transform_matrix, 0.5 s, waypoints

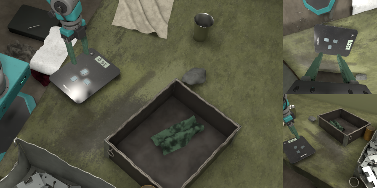R 468 40 141, 20 -7 -98, 34 94 0, 49. Camera 930 -857 1341, -14 56 -81, 93 35 8
matrix: -0.919 0.343 0.197 0.468 0.335 0.939 -0.073 0.040 -0.210 -0.001 -0.978 0.141; gripper: 0.049

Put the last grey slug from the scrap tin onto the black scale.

done
